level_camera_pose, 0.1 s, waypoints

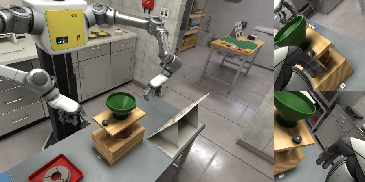R -220 560 550, 0 100 0, 99 0 -15, 69, tips 12 8 134, 26 93 135, 7 94 135, -11 44 71. L 153 600 855, 0 100 0, 81 0 59, 69, tips 12 -8 134, 26 -94 135, 6 -94 135, -11 -43 71. Base. Camera 865, 6 56 83, 100 -10 0
R445640387500600500599500485069t500500500i500500500m500500500r500500500 L538650464500600500581500559069t500500500i500500500m500500500r500500500 B500500500

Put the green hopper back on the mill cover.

done
